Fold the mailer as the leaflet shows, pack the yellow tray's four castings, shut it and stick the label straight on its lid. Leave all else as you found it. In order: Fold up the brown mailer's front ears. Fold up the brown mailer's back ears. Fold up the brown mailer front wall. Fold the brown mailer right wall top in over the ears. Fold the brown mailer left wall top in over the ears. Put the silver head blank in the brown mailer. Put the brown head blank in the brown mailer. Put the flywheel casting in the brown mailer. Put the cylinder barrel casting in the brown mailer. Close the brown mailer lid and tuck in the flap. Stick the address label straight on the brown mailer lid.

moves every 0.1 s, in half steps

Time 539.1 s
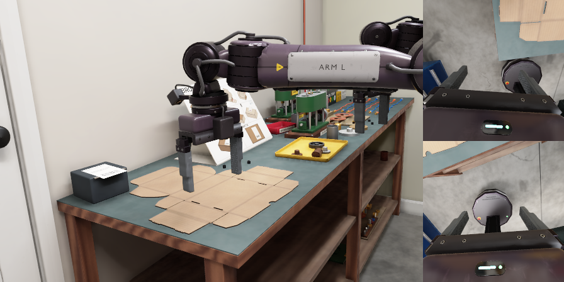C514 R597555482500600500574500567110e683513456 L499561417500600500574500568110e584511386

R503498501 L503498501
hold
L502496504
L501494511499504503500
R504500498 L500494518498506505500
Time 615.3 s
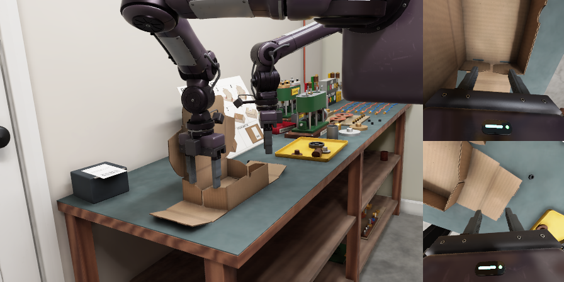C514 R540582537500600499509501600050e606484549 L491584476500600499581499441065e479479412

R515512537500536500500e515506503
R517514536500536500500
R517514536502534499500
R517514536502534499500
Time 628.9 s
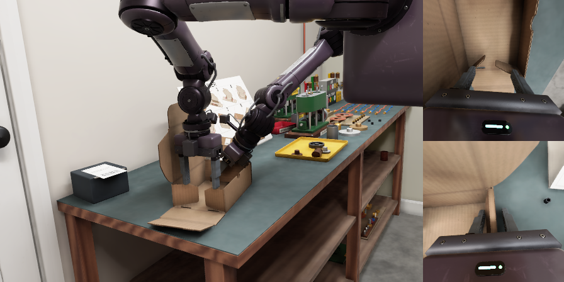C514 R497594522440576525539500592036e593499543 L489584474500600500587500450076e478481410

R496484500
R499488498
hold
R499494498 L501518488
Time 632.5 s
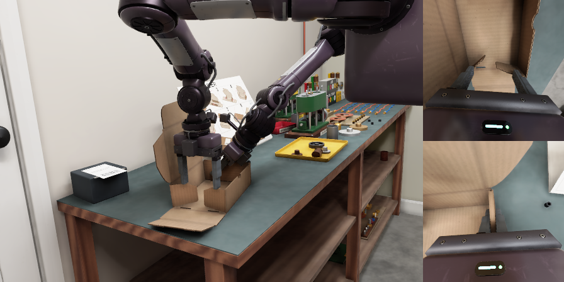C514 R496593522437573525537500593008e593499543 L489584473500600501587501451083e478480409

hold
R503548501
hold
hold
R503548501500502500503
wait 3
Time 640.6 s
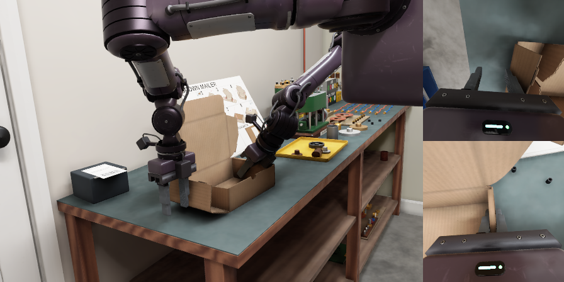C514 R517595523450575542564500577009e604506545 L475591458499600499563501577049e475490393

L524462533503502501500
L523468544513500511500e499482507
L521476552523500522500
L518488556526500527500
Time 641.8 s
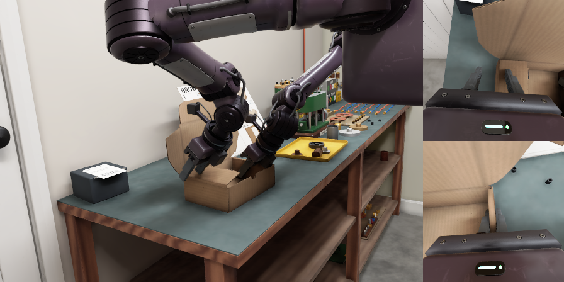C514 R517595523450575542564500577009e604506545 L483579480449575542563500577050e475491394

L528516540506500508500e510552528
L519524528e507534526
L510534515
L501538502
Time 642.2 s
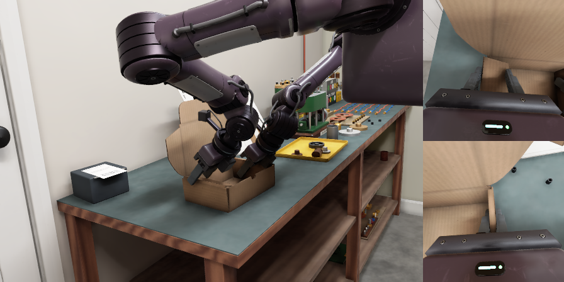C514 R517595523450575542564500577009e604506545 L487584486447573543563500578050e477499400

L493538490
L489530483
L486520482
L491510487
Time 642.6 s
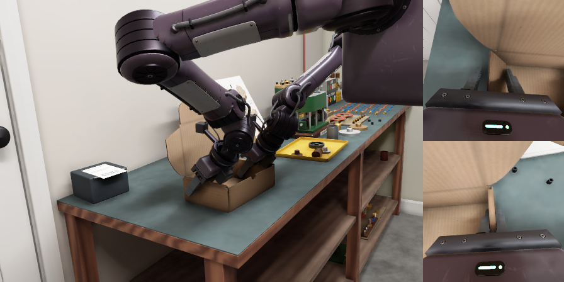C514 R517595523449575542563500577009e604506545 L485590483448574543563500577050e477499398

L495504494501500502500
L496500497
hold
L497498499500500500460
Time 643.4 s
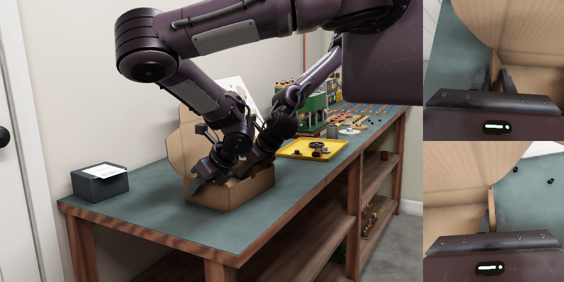C514 R516595522449575541563500577009e604506545 L485591483448573543564500577025e477498399

hold
hold
hold
hold
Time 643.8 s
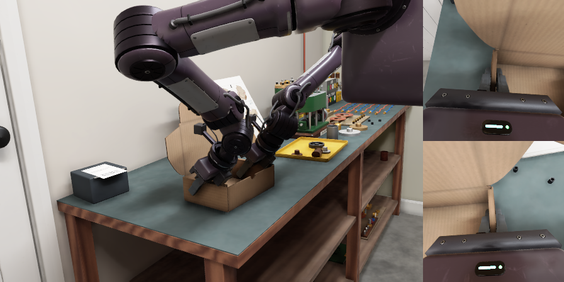C514 R517595522449575541564501577009e604505545 L484590482447573543564500577010e477497398

hold
hold
hold
L499506503
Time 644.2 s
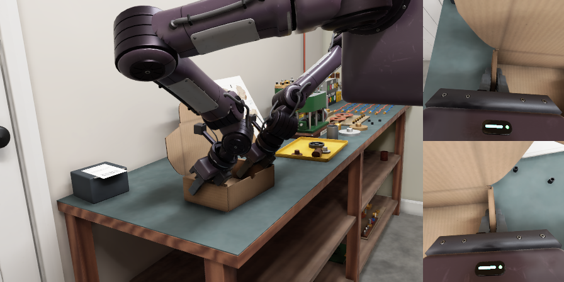C514 R517595523449575542564501577009e604505545 L484591482447573543564500577010e477498398

L496514502
L498520501
R502520499 L498526501e505518502
L500532500e506524499
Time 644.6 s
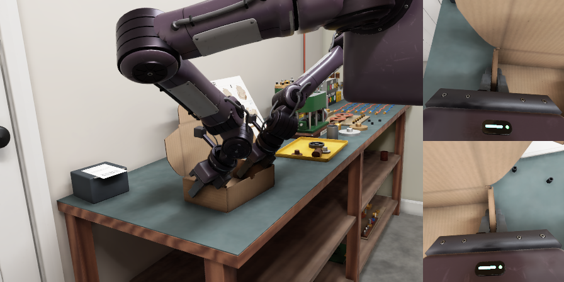C514 R517595523450575542564500576009e604506545 L483593482447572544563500577009e477499399

L500530500e506522499
L501526497e506514503
L501524497
hold
hold
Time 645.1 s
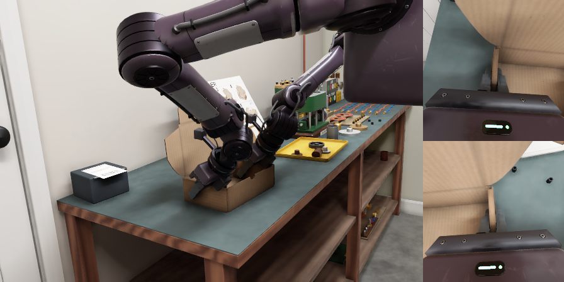C514 R517595523450575542564500576009e604506545 L483593483447573544563500577009e477500398

L501528497
L501532497
L501534497
L501536497
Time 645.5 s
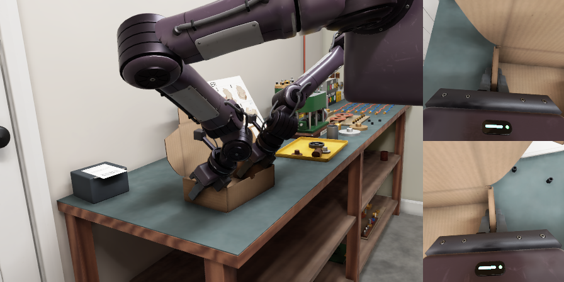C514 R517595523450575542564500576009e604506545 L483594482448573543563500577010e477501398

L499536498
L499538498
hold
hold
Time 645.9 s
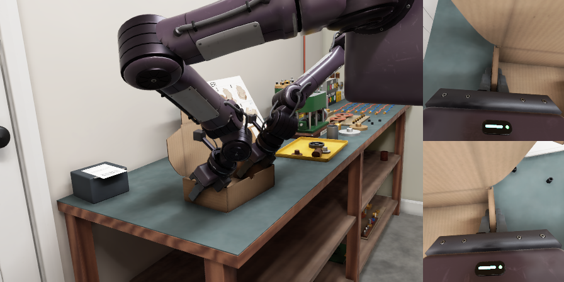C514 R517595523450575542564500576009e604506545 L483595482448574543563500577010e478501398

hold
hold
hold
R501520497505498506527 L499536498502500504526
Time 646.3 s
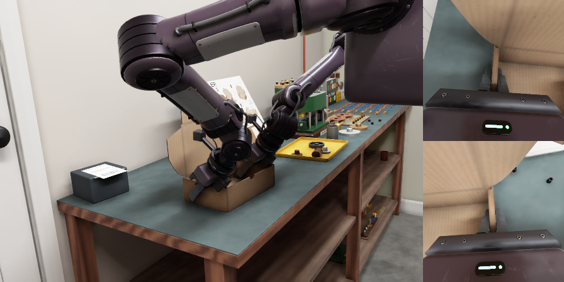C514 R517595523450575542564500576009e604506545 L484595482448574543563500577010e478501398

hold
hold
hold
hold
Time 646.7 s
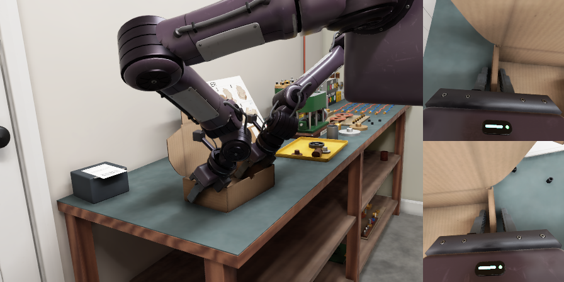C514 R517595523449575542565501576036e604506545 L484595482449575542563499577031e478502397

L497532499
R501520497
hold
hold
R508476489502498499500e505492504 L504484495501500506510
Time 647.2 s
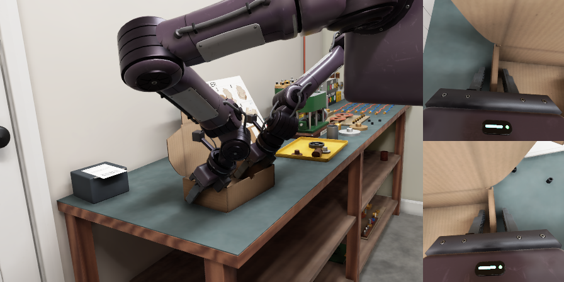C514 R517595523449575542565501576036e604506545 L484595482450576542563499577036e478502397

R518432484498498496500e523492508 L511440490499500503500e497490477
R520400487498496496500e528484510 L514398493504500503500e494480476
R540404495495494491500e529478512 L516390483501504502500e493476474
R564442518493486483500 L508414477504516503500
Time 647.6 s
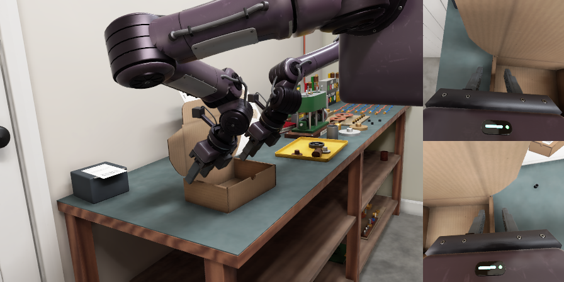C514 R523578521453580538562500578036e610503547 L486578480452577541565500576046e476499391

R580484544492478477500 L497440477508528503500
R586502556491474475500 L491450475511534503500
R587506558492474477500 L490452472511536503500
R587506563493476479500 L489452470510538502500
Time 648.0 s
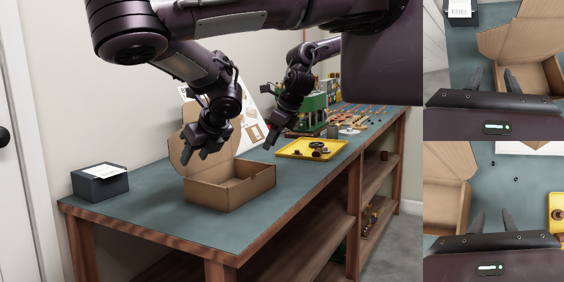C514 R541577533463589525546495589036e632495548 L484566474462573557581497559046e478489368

R586504568493478479500 L490452472510538502500
R583504572493480479500 L491454471511536503500
R581504573492480481500 L491456471511536503500
R583504572492480481500 L489454470510538502500
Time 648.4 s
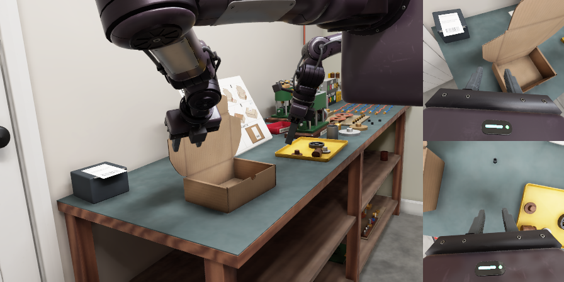C514 R560578548474595514530494595036e649490544 L482555468479567571594494533046e488486346

R585504571494480480500 L490454469510538502500
R583504572494480480500 L491458475510536502500
R583504572494480480500 L492460484510536502500
R583504572494478480500 L492466502510536502500
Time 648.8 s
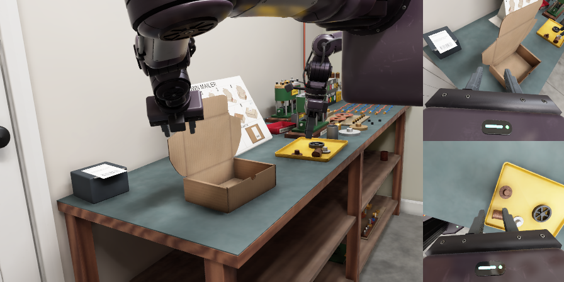C514 R578578565487599506514496599036e656488542 L480545463500562579600494505046e496485336

R582506570494480480500e494494505 L491472518509536500500
R570524560495484482500e484498508 L492476531507538501500
R554540546495486487500 L494478535507534501500
R531530524498492492500 L496488522504520500500
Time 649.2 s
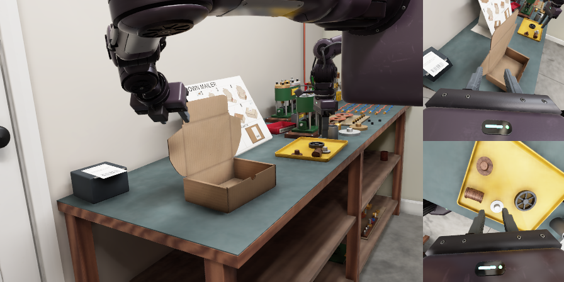C514 R594584578499600500500500600036e654487543 L477540469522557580597495477046e490484343

R510508506 L500496504
hold
hold
hold
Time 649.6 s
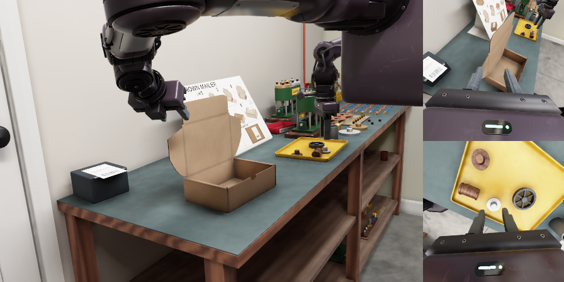C514 R595585579500600500499500600036e653488543 L478539469524556579597496474046e489483344

hold
R500502500
L499502498
L500502496
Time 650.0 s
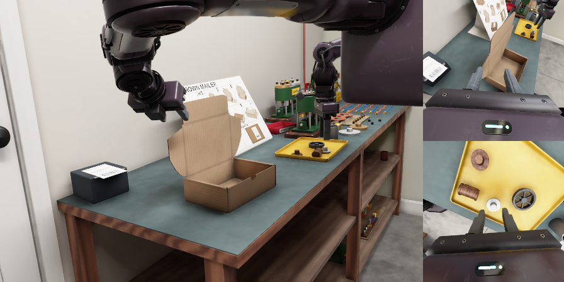C514 R595585579500600500499500600036e653488543 L477539470524556579597495474046e489484344

R501498497
hold
hold
R500534500500502500500
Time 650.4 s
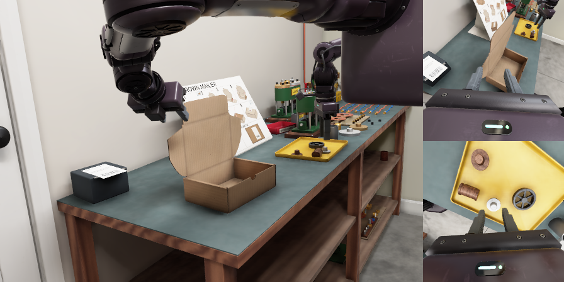C514 R595585579500600500499500600036e653488543 L477540470524556579597495475046e489484344

R499564498
R501554497500502500500
R502530499
hold
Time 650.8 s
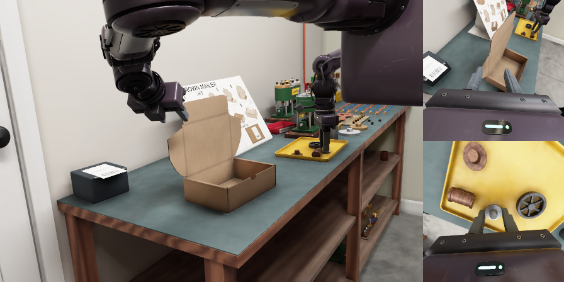C514 R595596580500600500501500600036e649491544 L477540470524556579597495475046e489484344

R501500497
hold
hold
hold
hold
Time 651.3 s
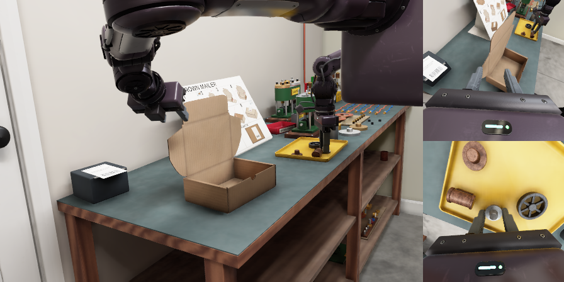C514 R595596579500600500501500600036e649491544 L477540470524556579597495475046e489484344

R504498498
hold
hold
R501498497
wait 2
R502498499500500500464
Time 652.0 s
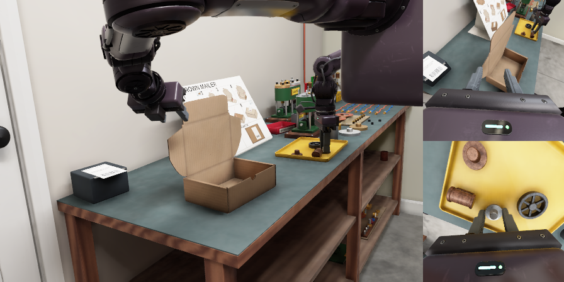C514 R595596579500600500501500600036e650491544 L477540470524556579597495475046e489484344

hold
hold
hold
hold
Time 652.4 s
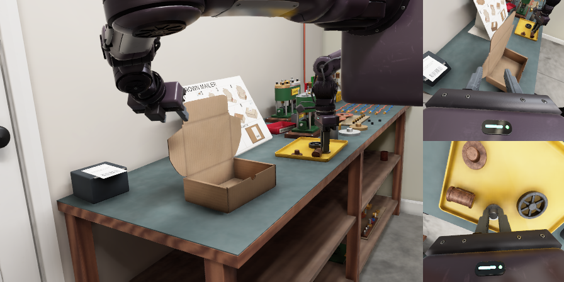C514 R595596579500600500501500600017e650491544 L477540470524556579597495475046e489484344

R501498497
hold
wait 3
R501452497 L497490515503516501500e481488533
R496408493 L493480533507532501500
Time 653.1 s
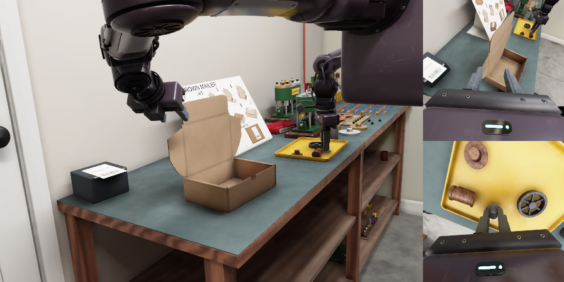C514 R595592579500600500501500600017e651490544 L477539471527556578595496470046e487483346

R474414473500492500500 L490476541507538501500
R451442449500484500500 L489480540507536501500
R433468433500480500500 L489476540509536500500
R426486424499476498500 L491478534507534501500
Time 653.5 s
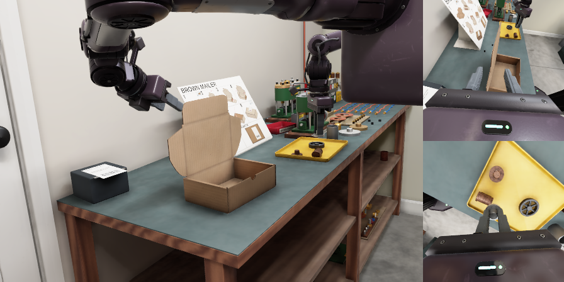C514 R585579570500600500491500600017e651487544 L474534480549551571583499444046e479480363

R425492422500476500500 L497486520505520502500
R427494421498476501500e442504519
R428492418498476501500e433498519 L504498495500500500500
R426492419500476500500e422490519
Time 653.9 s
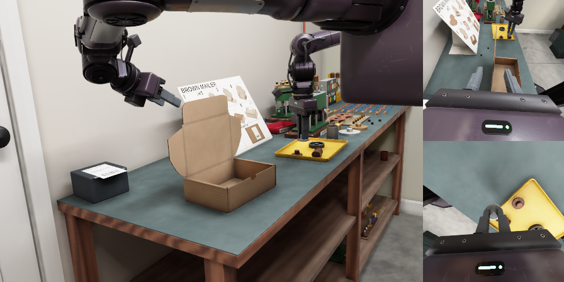C514 R568577553500600500472500596017e639488548 L474532483555550567577500436046e477479369

R425494422500476500500e411484515
R423494423500478500500e406474511
R425494422500478500500e401470505
R428494423500476500500e402476498 L501498497
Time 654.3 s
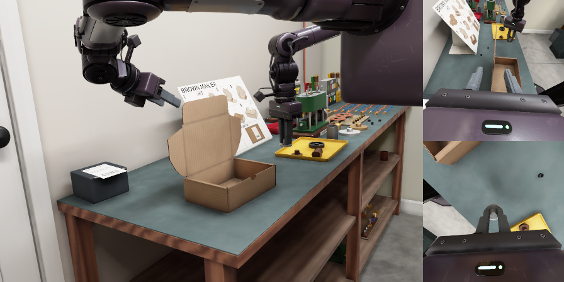C514 R551576536500600500455500590017e619483550 L474533483555550567577500436046e477479369

R432494418499476503500e405488487
R435496415501476502500e407498483
R436498414500476500500e400486474 Le500496509
R436498414498478501500e404482467
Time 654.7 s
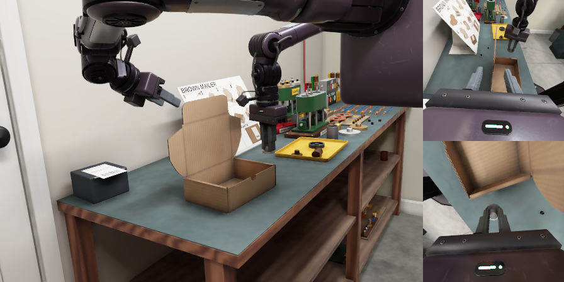C514 R536576517500600500439500580017e597480546 L473532483555550567577500437046e477478369

R437498415498478501500e410494462
R440504416500476500500e414514457
R446520424501478502500e422528455 Le499506507
R456544437499484503500
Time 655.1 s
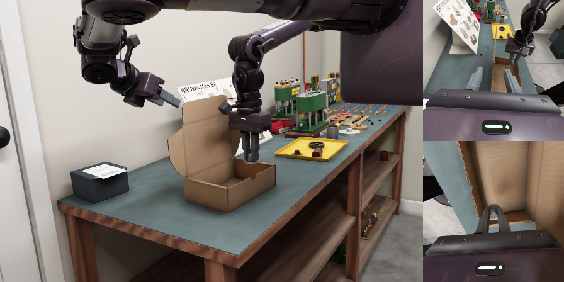C514 R522578499500600500427500568017e578482537 L473532483555550567577500436046e477478369

R475572466498492501500
R495590491
R505570502
R505536502501500502500
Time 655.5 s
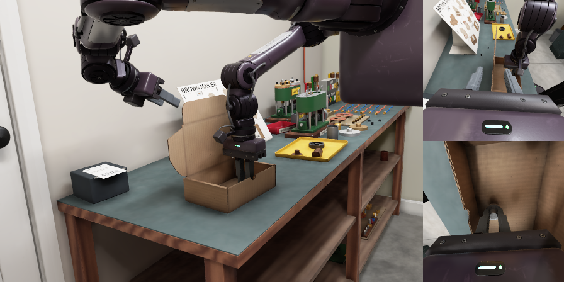C514 R518594494500600499424501565017e573492532 L473532483555550567577500437046e477478369

R503512501
R503502501
hold
hold
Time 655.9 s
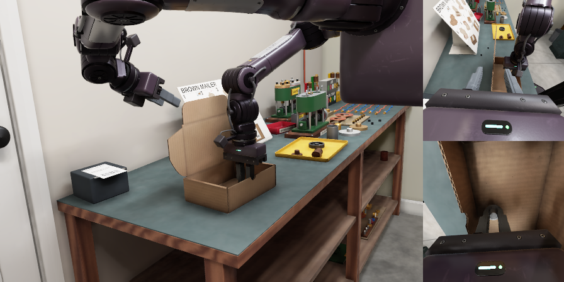C514 R518596494500600500424500565017e572493532 L473532483555550567577500437046e477478369

hold
hold
L505498502
R504498503 L507496501
hold
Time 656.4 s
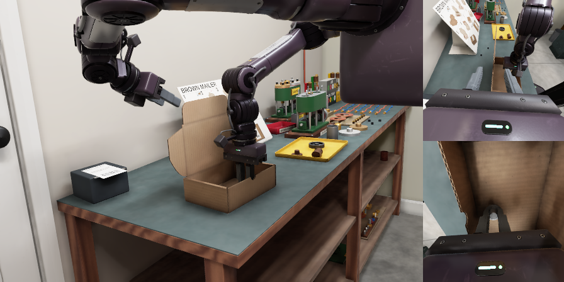C514 R518596494500600500424500565017e573493532 L474532483555550567577500436046e477478369

hold
L504498500
hold
R504498498500500500519
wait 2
